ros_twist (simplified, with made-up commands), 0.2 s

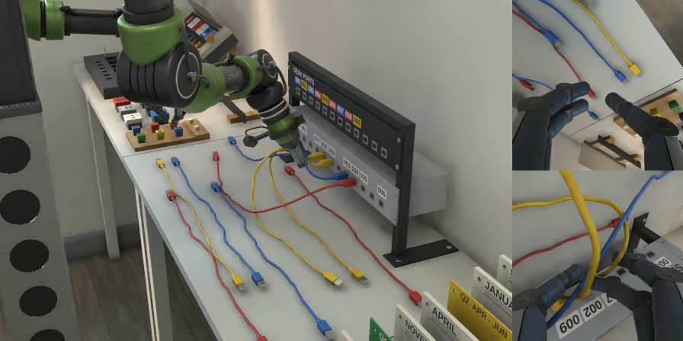R 459 65 899, 47 43 -77, -3 88 47, 17, tips 0 -25 145, 12 24 147, -12 -5 136. L 238 270 952, 28 4 -96, -61 78 -14, 18, tips 0 18 146, 12 -17 146, -12 -17 147. Base. Camera -114 -1194 1527, 32 84 -43, 93 -37 -3

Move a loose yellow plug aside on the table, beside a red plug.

right_twist: {linear: {x: 0.000, y: 0.000, z: 0.000}, angular: {x: 0.00, y: 0.00, z: 0.00}}
right_gripper: {position: 0.054}
right_thumb: {thumb_x: 0.000, thumb_y: 0.000, thumb_z: 0.000}
right_index: {index_x: 0.000, index_y: 0.000, index_z: 0.000}
right_middle: {middle_x: 0.000, middle_y: 0.000, middle_z: 0.000}
left_twist: {linear: {x: 0.000, y: 0.000, z: 0.000}, angular: {x: 0.00, y: 0.00, z: 0.00}}
left_gripper: {position: 0.018}
left_thumb: {thumb_x: 0.000, thumb_y: 0.000, thumb_z: 0.000}
left_index: {index_x: 0.000, index_y: 0.000, index_z: 0.000}
left_middle: {middle_x: 0.000, middle_y: 0.000, middle_z: 0.000}
cmd_vel: {linear: {x: 0.000, y: 0.000}, angular: {z: 0.00}}
